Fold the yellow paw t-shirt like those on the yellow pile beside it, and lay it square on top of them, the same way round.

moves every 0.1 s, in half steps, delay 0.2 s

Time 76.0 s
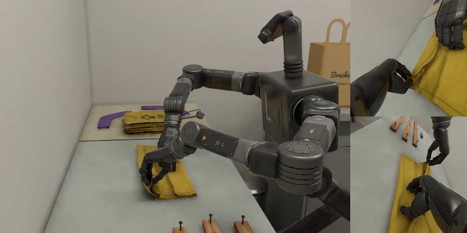C518 R502645545500600500485500401050t515514625i521579625m504579626r487579622l473582609e523583643 L487635495479598498588518457000t517455621i520440625m504442625r487447622l472445609e572589427

Rt500499500 L511506503506472508500
Rt500499499 L511508503504472510500
Ri499500500 L511508503504472510500e492516506
L510508504507472510500
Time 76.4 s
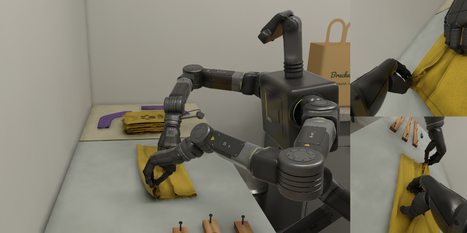C518 R502645545500600500485500401049t515515625i521579625m504579626r487579622l473582609e523583643 L489636495473596498594525476000t517455621i520440625m504442625r487447622l472445609e572593427

L510508501509474508500
Rm501500500 L510510501507476507500
L509512503506478508500
Ri501500500 L509512503506478508500
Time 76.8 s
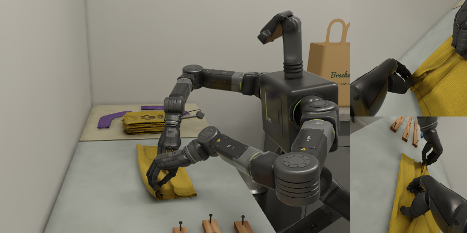C518 R502645545500600500486500401050t515514624i520579625m503579625r487579622l473582609e523583643 L491638495468595497595532496000t517455621i520440625m504442625r487447622l472445609e571596428

L509512503507478507500
L507506501504486504500
hold
hold
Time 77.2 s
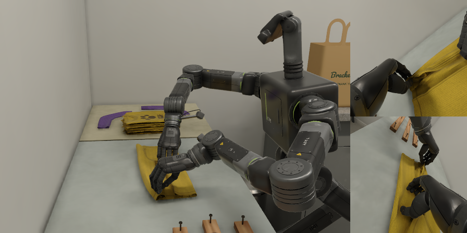C518 R502645545500600500486500401050t515514624i521579625m504579625r487579622l473582609e523583643 L492641495463593496592537512000t516455621i520440625m504442625r487447622l472445609e570601429

Rt500500501m500501500
Ri500500501 L501498501
L499496501
Rm499501500 L494490500500500494500
Rt500500499 L487484499500500492500
Ri500500499 L484482499501500490500
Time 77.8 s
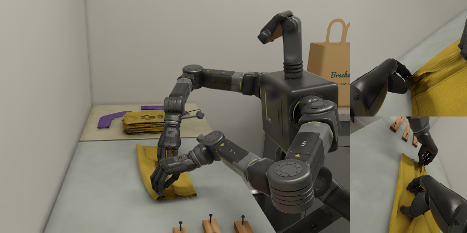C518 R502645545500600500485500401050t515515625i521579626m504579625r487579622l473582609e523583643 L492641495463593496592537514000t516455621i520440625m504442625r487447622l472445609e569602430

L483488500500500489500
L483494500501500487500
Rm501500500 L484500499503500489500
L487504499501500490500e490490504
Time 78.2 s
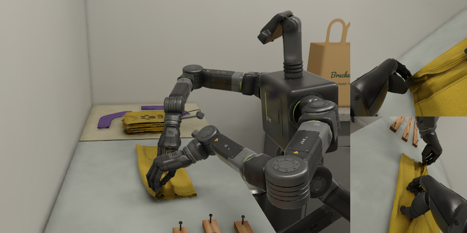C518 R502645545500600500485500401050t515515624i521579625m504580625r487579622l473582609e523583643 L489639495469595496594531514000t516455621i520440625m504442625r487447622l472445609e567599431

L493506499501502493500t501490496i500511496m500505498e493490504
Ri499500500 L497502500500502494500t500492497i500510497m500504498
L501500501500502494500t500493497l500499500
Rm499500500 L503498503500502494500t500499500i500506498m501502499r500497500l500497500
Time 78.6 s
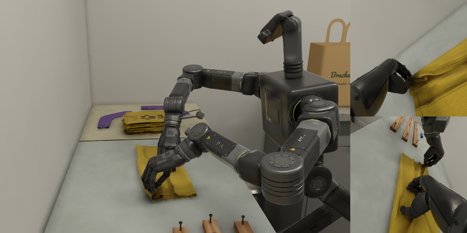C518 R502645545500600500485500401050t515514624i521579625m504580625r487579622l473582609e523583643 L487640495476597497596524514000t516455622i520440625m504442625r487447622l472445609e565598432

Rt500500501 L501496501500502494500t499510502i501499499m501497500r500492500l500493500
Rm500499501 L501496501500504494500t499513502i501497500m500495500r500492499l500493500
L501496501500504494500t499513502i501495501r500493500l500493500
Ri501500501 L503498500500504494500t499510501i500494501m500495501r500493500l500493500
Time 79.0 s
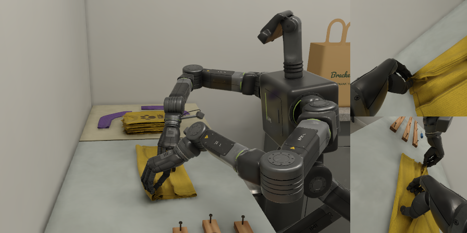C518 R502645545500600500485500401050t515514624i520579625m504580625r487579622l473582609e523583643 L487640495480598498597521513001t516457622i520441625m504442625r487445622l472443609e564597432

L503496500500504494500i500496500m500496500
L503494500500504494500t500505500i500495500m500495500r500494500l500494500
L503494500500504494500t500502500i500497500m500497500r500497500l500497500
L501492499500504494500t500505500i500495500m500494500r500495500l500494500
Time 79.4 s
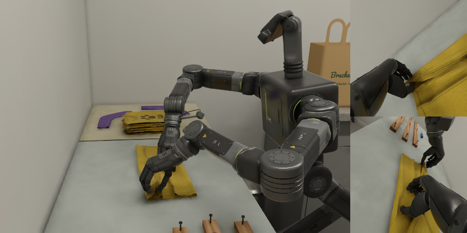C518 R502645545500600500486500401050t515515625i521579626m504579626r487579622l473582609e523583643 L487640495484599498598516510021t515471624i521435626m504436625r487435622l472433609e564596432

Rt501500499i500500499 L501492499500506494500t500503500m500497500l500497500
L501488499500510494500t500505500i500495500m500495500r500495500l500495500
Rm500500499 L501486496498516493500
L500480494498520493500
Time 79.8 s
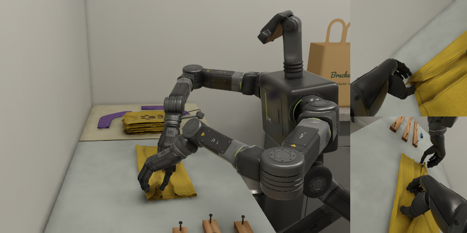C518 R502645545500600500485500401049t515515625i521579626m504579626r487579622l473582609e523583643 L487639494488599499599512507032t515477624i521430625m504429625r487429622l472427609e564595432

L498476490500522494500t500502500l500499500
L498472487500524494500
L498466484500524494500i500499500m500499500r500499500l500499500
L495462485500524494500
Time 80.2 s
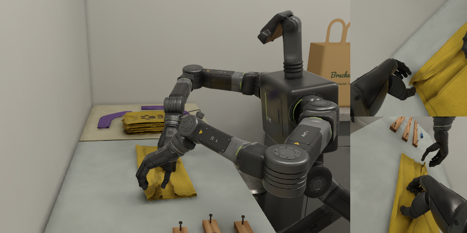C518 R502645545500600500486500401050t515514624i521579625m504579625r487579622l473582609e523583643 L487636493493600499600507494038t515480624i521426626m504426625r487426622l472424609e566592430

Rt500500501m500500501 L497468486498520496500
L500482494
L501492499500504500500
hold
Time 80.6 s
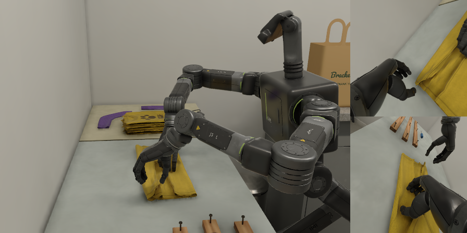C518 R502645545500600500486500401050t515514624i521579625m504579625r487579622l473582609e523583643 L486630490496600500597503478040t515480624i521425626m504425625r487425622l472423609e568589429

Ri500500501m499501500 L501498501
hold
hold
hold
L501500501
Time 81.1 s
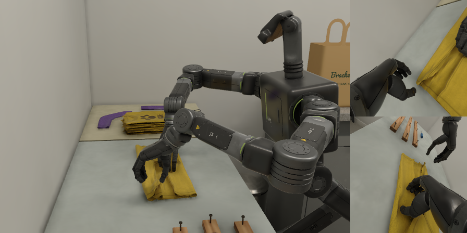C518 R502645545500600500486500401050t515515625i521579626m503579625r487579622l473582609e523583643 L486629489496600500597503476040t515480624i521425626m504425625r487425622l472423609e568589429

Rt500499499
Ri500501499m501500500
hold
hold
R501490501500498500500t500501500r500499500l500498500 L502498504499510499500
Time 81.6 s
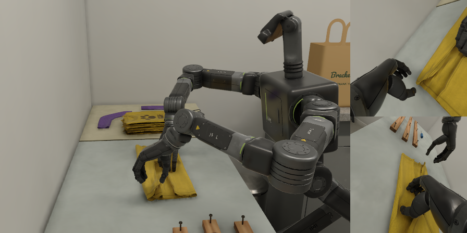C518 R502645545500600500486500401050t515514624i521579625m504579625r487579622l473582609e523583643 L486629489496600500597503476040t515480624i521425626m504425625r487425622l472423609e568589429

R504480498 L503498506499522499500i500501500m500501500r500501500
R504470496500496500500t500506500i500497500m500498500r500495500l500495500 L503498506500528500500
R507466493500496500500t501513499i500493500m500496500 L503498506500530500500
R505464489500494500500t501521497i500489499m500494499r500496500l500496500 L503498506501530499500e500494500
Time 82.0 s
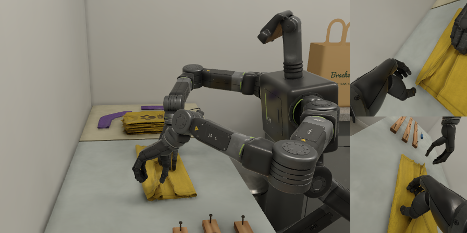C518 R502644545500600500486500401050t515515624i521580625m504579625r487579622l473580609e523582643 L487630490497600499595502470040t515480624i521426626m504425625r487425622l472423609e568589429

R508468486500494500500t500497501i500500501m500499500r500502500l500502500 L503500506500530497500l500501500
R508478480500494500500 L502500504499528499500
R511486474500492500500t499488502i500504501r500502500l500502500 L503500506499528499500
R511490463500490500500 L503500506500528500500
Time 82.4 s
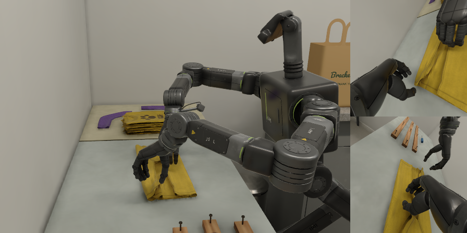C518 R503637542500600500490500400034t516525624i521574625m504575625r487576622l473578609e523580641 L487630491498600500586502449039t515481624i521426626m504426625r487426622l472424609e569588428

R513492452500490500500t500499500m500499500r500499500l500499500 L503500506501528499500t500499500
R516494440500490500500e482494441 L503502506501528499500
R517494433500490500500t500501500i500499500r500498500l500499500 L502502507499528499500
R515494429499488501500m500499500r500499500 L502502504499530499500
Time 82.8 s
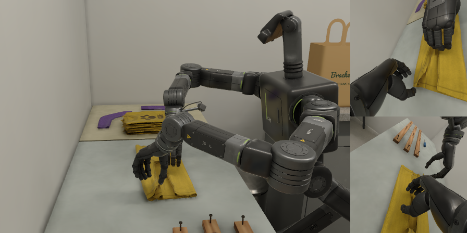C518 R505635533500600500497500400043t515518625i521576626m504576625r487576622l473578609e520580635 L487630492499600500574501433039t515480624i521426626m504426625r487426622l472424609e568589429

R517494427499488501500i500498500m499500500r500499500l500499500 L502500507499530499500
R517496430500490500500t500501500m500499500l500499500 L503500506500528500500
R517496433500490500500t500502499m500498500r500499500l500498500e493502429 L502502507500526500500
R516496443499490501500r500499500e496502438 L503502506500524500500
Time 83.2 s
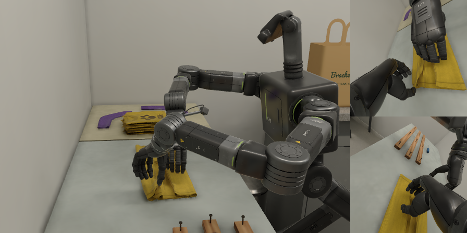C518 R508635519500600500505500400041t515519625i521574626m504575625r487575622l473577609e517579621 L487631493500600500559500419039t515480624i521426626m504426625r487426622l472424609e565591431

R514496450499490501500t500501500i500499500r500499500e499504449 L502504507500524500500i500501500r500501500l500501500
R512500462497492500500r500499500e499510458 L503504506501524501500m500501500
R511504469497492500500t500501500r500499500 L503506506503526500500
R508506474497492500500t500501500 L502508507500526500500
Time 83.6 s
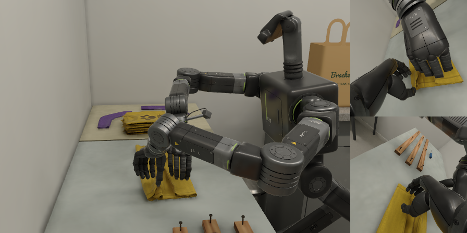C518 R511634507500600500512500401038t515520624i521573626m504573625r487574622l473576609e516580609 L487632493500600500544500410038t515480624i521427626m504426625r487426622l472424609e563592433

R508506477497492500500i500499499r500499500l500499500 L502508507500526500500i500501500
R507506484m500499500 L503508506500524500500t500499500
R505506489499496501500 L503506506501522501500e485502513
R504502493 L502504504500514500500
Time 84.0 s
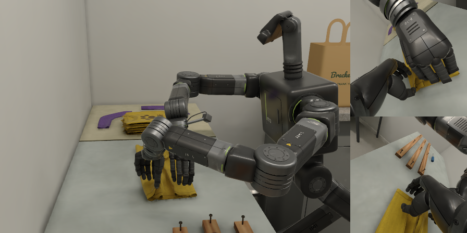C518 R512636501500600499517499401036t515521624i521572625m504573625r487573622l473575609e516582603 L487634494500600501527501404037t515480624i521428626m504427625r487427622l472425609e560594435

R504500498500498500500 L502500504500506500500
hold
hold
R500498503
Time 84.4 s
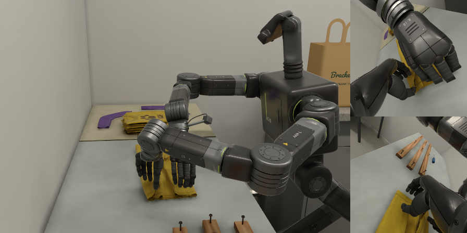C518 R513637500500600499519499402036t515521624i521572625m504572625r487573622l472575609e516583601 L487635495500600502519502402036t515479624i521428626m504427625r487427622l472425609e558594437

hold
L501496501
R500498503
hold
R502498504
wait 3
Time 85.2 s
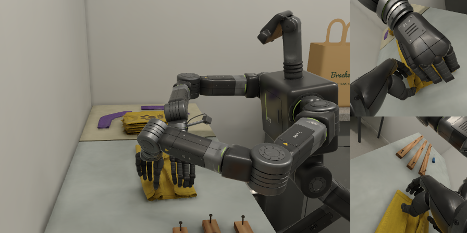C518 R512637500500600499519499402036t515521624i521572625m504572625r487573622l472575609e516584601 L487635495500600502519502402036t515479624i521428626m504427625r487427622l472425609e558594437

R501500501 L503502503
R501504501 L502506504
R501510501500502500500 L502512504
R501512501 L502514504
R503512503499502501500 L502516504
R503512503499502501500 L502516504
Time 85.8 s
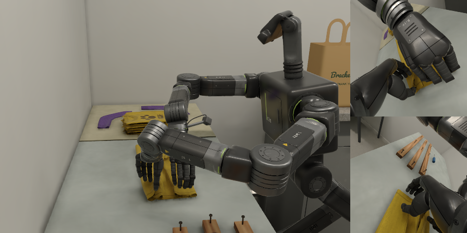C518 R512638500500600499518499402036t515521624i521572625m504572625r487573622l472575609e516584601 L487637495500600502519502402036t515479624i521428626m504427625r487427622l472425609e558595437

R503510503500504500500 L502516504
R503510500 L502516504
R503508500500502500500 L502514504
R501508501 L502510504
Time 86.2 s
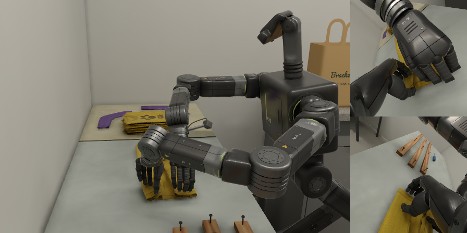C518 R512641500500600498516499401036t515521624i521572625m504572625r487573622l472575609e516586601 L487640495500600502519502402036t515479624i521428626m504427625r487427622l472425609e558597437

L502504504
hold
hold
L501498501
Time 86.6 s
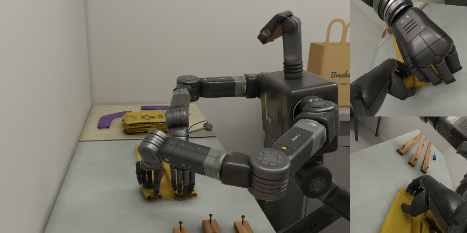C518 R512643500500600499515499401036t515521624i521572625m504572625r487573622l472575609e516587601 L487643496500600502519502402036t515479624i521428626m504427625r487427622l472425609e558598437

hold
R503498503
R504498501
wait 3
L501498501
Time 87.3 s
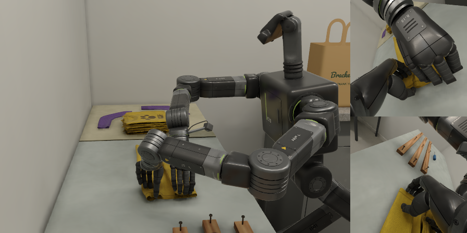C518 R513643500500600499515499401036t515521624i521572625m504572625r487573622l472575609e516586601 L487643496500600502519502402036t515479624i521428626m504427625r487427622l472425609e558598437

R500504503 L501506501
R500512503497502500500 L501512501500502500500
R500514503 L501512501
R500508503 L501506501i500499500
R500504503
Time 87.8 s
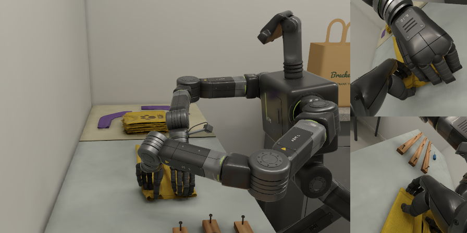C518 R512645500500600498515498401036t515521624i521572625m504572625r487573622l472575609e516587601 L487645496500600502518502402036t515479624i521428626m504427625r487427622l472425609e558599438

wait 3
Ri500501501
Rm500501501 L501502501
Rt499500501 Li500498500
hold
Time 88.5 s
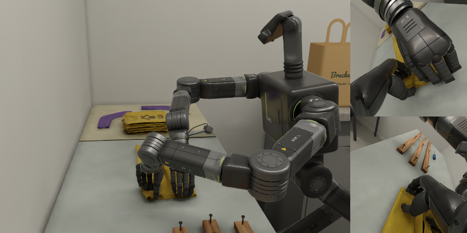C518 R512645500500600497514497401036t515521624i521572626m504572625r487573622l472575609e516588601 L487645496500600502518502402036t515479624i521428625m504428625r487427622l472425609e558599438

hold
Rt500504499i500497499m500498499r500495500l500495500 Lt500496499i500501500m500501500r500505500l500505500
R502502504t500511498i500493499m500496499r500492500l500492500 L502502504t501487497i500506499m500503499r500506500l500506500
R500502506t501517496i500490498m500494499 Lt502478495i500511498m500505499
R502500507t502522493i500488497m500494498 L502502504t502479494i499511498m500506499r500503500
R502500507t502518494i500490497m500494498r500497500l500497500 L502502504t501485495i499509498m500506499r500503500l500503500
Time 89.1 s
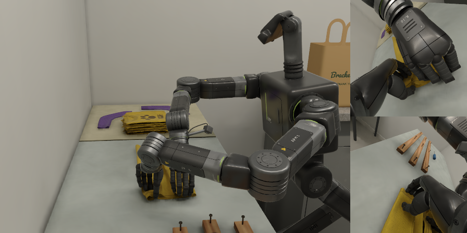C518 R512645500500600498514498401026t515528624i521568625m504570625r487567622l472569609e516588601 L487645496500600502518502402026t515471623i521431625m504430624r487431622l472430609e558599438

Rt501508497i500494499m500496499r500497500l500497500 Lt501492498i500507499m500506500r500504500l500505500
R500500506t500504499m500497500 L502500504i500506499m500505500r500504500
R500502506t500502500r500498500l500498500 Lt500495499r500504500l501504500
R500502506t500504499i499495499m500497500r500497500l500497500 L502502504i500506499m500505499r500504500l500504500
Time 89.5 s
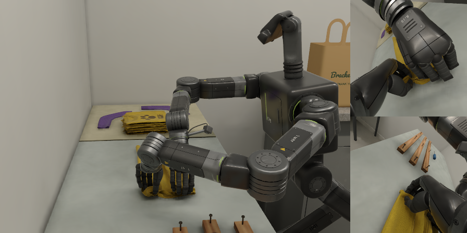C518 R512646501500600497515497401005t517542620i521561624m504564623r487563622l472565609e516588602 L487645497500600502518502402005t516457620i521439624m504435624r487436622l472434609e557599438

R502500507t500502500i499496499 L502504504t500498500i500504499m500503499l500503500
R500502508t500506498i499493498m500497500 L502502504t500497499i500505499m500504499r500503500l500502500
Rt500506499r500498500l500499500 L502502504t500497499i500504499l500502500
R500502506t501510496i500491497m500496499l500499500 L502502504t501491497i500507498m501505499
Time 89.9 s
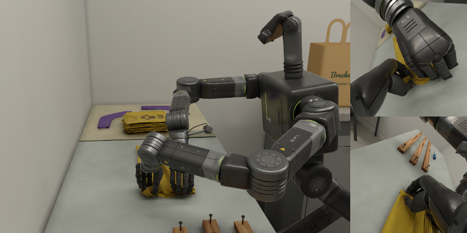C518 R512646502500600497515497401004t516542620i520560624m504562624r487560622l472562609e516589603 L487645497500600502518502402005t516459621i521441624m504437624r487440622l472438609e557599438

R500502506t501510496r500498500l500498500 L502504504t501490497r500501500
R500502508t501511496i500490497m500496499 L502502504t501488496i499508498m500505499r500501500
R500504508 L502502504t501487495m500505499r500502500l500501500
R500502508t501511496i500489497m500496499r500499500l500499500 L500502506t501486494i499509497m500506498l500502500
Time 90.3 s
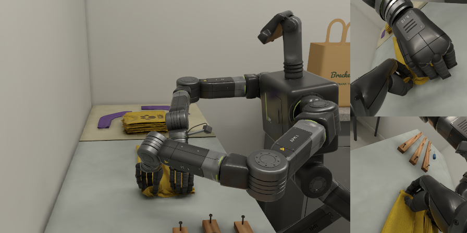C518 R512646502500600497515497401002t516543620i521560624m504560624r487558622l472560609e516589604 L487645498500600502518502402003t516458621i521442624m504439624r487442622l472440609e557600439

Rt501512495m500495499r500498500l500499500 L500504506i500510496r500502500
R502504507i499488496l500498500 L500502506m500506498
R502504507i499488496r500498500 L502502504
R500504508t501513495i499487496m501495498 L502502504t501485494r500501500l500501500
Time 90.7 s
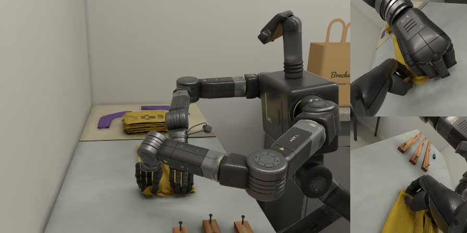C518 R512646503500600497515497401001t516544621i521560625m504559624r487557622l472559609e516589605 L487645498500600502518502402002t516458621i521442624m504440624r487443622l472442609e557600439

R500502508 L502502504i499510497
R500504508r500499500l500499500 L502502507m501506498
R500504508t501514494i499486495m500494498r500498500 Lr500501500
Lt502484494i499511496m501507498r500502500l501501500
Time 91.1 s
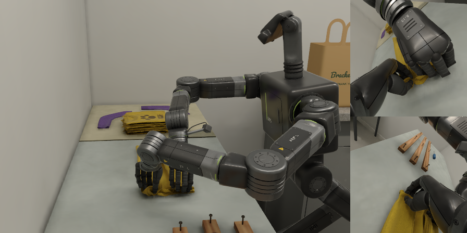C518 R512645504500600497515497401001t516544621i521560625m504559624r487556622l472557609e516589605 L487645499500600502518502402002t516458622i522442625m504440625r487444622l472443609e556600439

Rl501499500
R500502506 Lt501483493l500501500
Ll500501500
Rt502515494 Li499512496l500501500
hold
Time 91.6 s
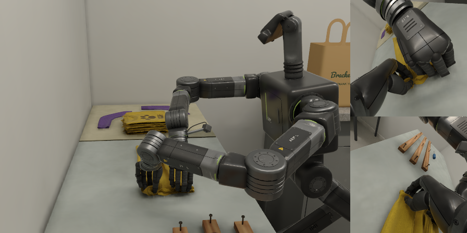C518 R512645505500600497515497401001t516543621i520560625m504558625r487555622l473556609e516589606 L487645499500600502518502402002t516458622i522442625m504441625r487446622l473444609e556600439

Rr500499499 Lm500507497r500501499
R500504503m500494498l500499500 Lm500508497l500501500
Ri500485495 Lt501482492
Rr500499500 Lr500501500
Rt502515493
Rt501516493r500498500
Rm501494498
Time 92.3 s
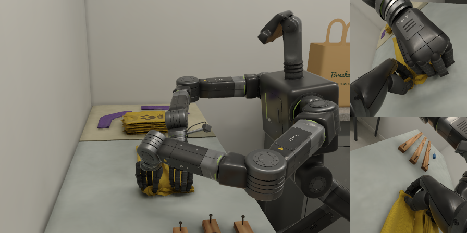C518 R511645505500600497515497401000t516543622i521559626m504558625r487554622l473555609e516589606 L487645499500600502518502402001t516458622i522443625m504441625r487447621l472446609e556600439

R502502504 L501500501
R502492504503498500500i499485495l500499500 L501492501
R502482504m500494497 L502480504i498512495
R502470504503500500500t501517493 L500468506500498500500
R502462507i499485494m500493497 L502460507
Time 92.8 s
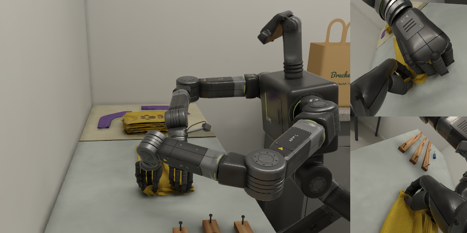C518 R511645505500600498515498401000t516543622i521559626m505557625r487552622l473554609e516588606 L487644499500600502518502402001t516458622i522443625m504442625r487447622l472446609e556599439

R500456511r500499500l500499500 L502458510
R500454514 L500456514
R500452520t502517492 L499452521
R499450524e500472520 L498450526
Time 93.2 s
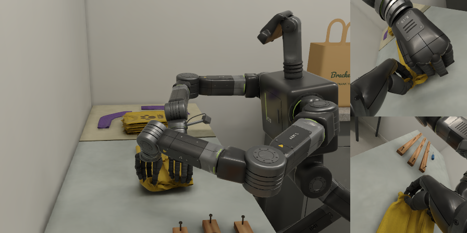C518 R511637506500600499515499401000t516544622i522558626m504556625r487552622l473553609e516585607 L486637501500600502519502402001t515458622i520443625m504442625r487447622l472446609e556597439

R496450530e502470524 L496448530
R495450534 L495450534
R495452540 L495450540
R494452544 L495454545
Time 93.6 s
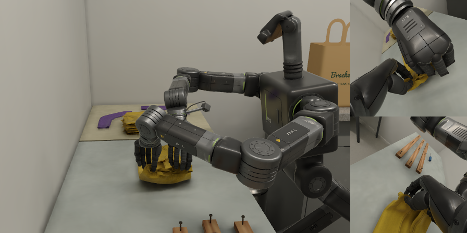C518 R511628511500600499515499401000t516544622i522558626m504556625r487551622l473553609e516579611 L485627505500600502519502402001t515458622i520443625m504442625r487447622l472446609e553593441

R494454547 L494456547e474472527
R493458551 L493458551
R494462555 L493460554
R493464557 L493464557
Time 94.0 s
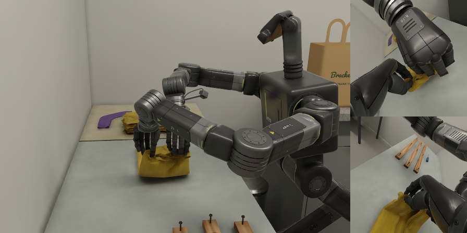C518 R509619520500600499515499401000t516544622i522558626m504556625r487551622l473553609e517576619 L484619514500600502519502402001t515458622i520443625m504442625r487447622l472446609e548588446

R493468557e511488544 L493470557
R491474555e512490545 L493472557
R493478554e512494542 L493478554
R493480551 L493482554
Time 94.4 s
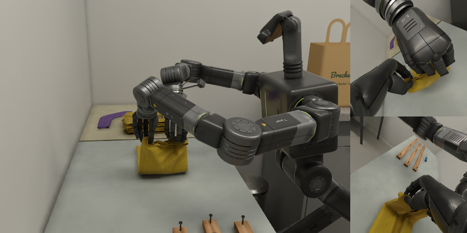C518 R507612531500600499515499401000t516544622i522558626m504556625r487551622l473553609e519573628 L482612525500600502519502402001t515458622i520443625m504442625r487447622l472446609e543584453

R495484548 L494486550
R495490545 L495488545
R495494540 L495490537
R496494533 L498494531
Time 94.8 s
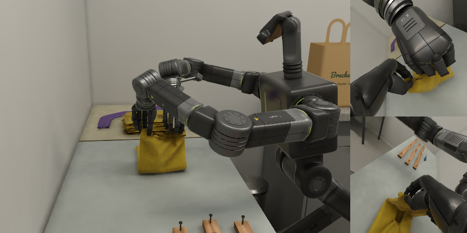C518 R506609541500600499515499401000t516544622i522558626m504556625r487551622l473553609e522573637 L480609536500600502519502402001t515458622i520443625m504442625r487447622l472446609e538582461

R499494518 L499496518
hold
hold
hold
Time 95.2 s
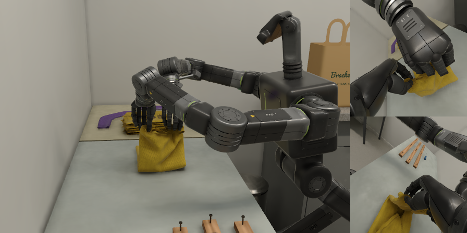C518 R505608547500600499515499401000t516544622i522558626m504556625r487551622l473553609e524574642 L479608541500600502519502402001t515458622i520443625m504442625r487447622l472446609e536581466

hold
hold
R503500497 L503498497
hold
hold
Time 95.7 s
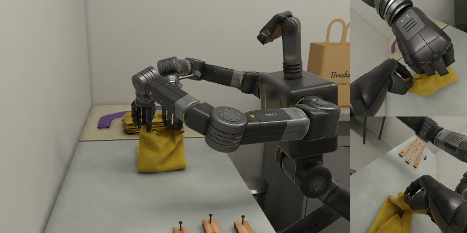C518 R505608547500600499515499401000t516544622i522558626m504556625r487551622l473553609e524574642 L479608541500600502519502402001t515458622i520443625m504442625r487447622l472446609e536581466

hold
hold
R500486503 L502488504e499486507
R500476506 L502478507
R500468511 L500468511
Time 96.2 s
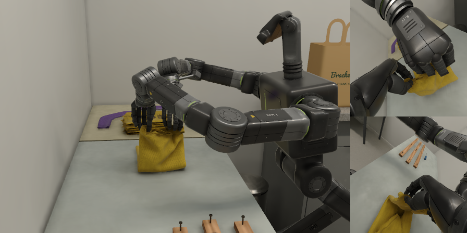C518 R505608546500600499515499401000t516544622i522558626m504556625r487551622l473553609e524574642 L480608541500600502519502402001t515458622i520443625m504442625r487447622l472446609e536581465

R500470514 L500472514
R499472518 L498474520
R498480523 L498482526
R496492530 L498492531
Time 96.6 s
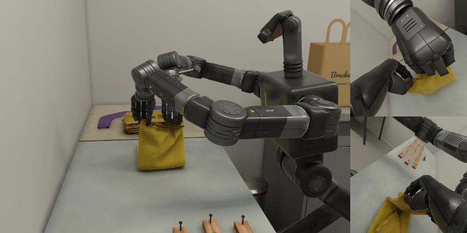C518 R504603548500600499515499401000t516544622i522558626m504556625r487551622l473553609e524572643 L479603543500600502519502402001t515458622i520443625m504442625r487447622l472446609e536577468

R497500535 L497500535
R495506540e515506531 L495506540
R495508543e516506532 L495508543
R495510543e515508528 L495510540499500501500
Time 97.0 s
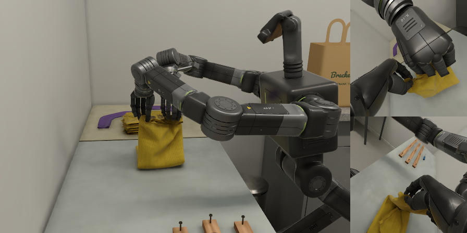C518 R503602555500600499515499401000t516544622i522558626m504556625r487551622l473553609e526572646 L478602550500600502519502402001t515458622i520443625m504442625r487447622l472446609e534576473

R497510538 L495510537
R497512535 L496512533
R498516531 L498516531
R496516527 L498516528
